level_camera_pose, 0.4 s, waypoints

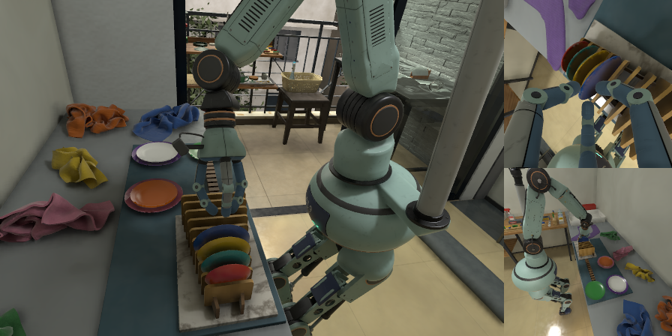R -19 378 454, 12 85 -51, -22 53 82, 24, tips 0 -20 147, 17 10 147, -17 10 146. Base. Camera 548, 5 53 85, 100 -9 0
R495594363512585449478553582024t500500500i500500500m500500500 B500500500

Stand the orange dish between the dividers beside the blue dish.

R474602392507589456485545588025i501500500
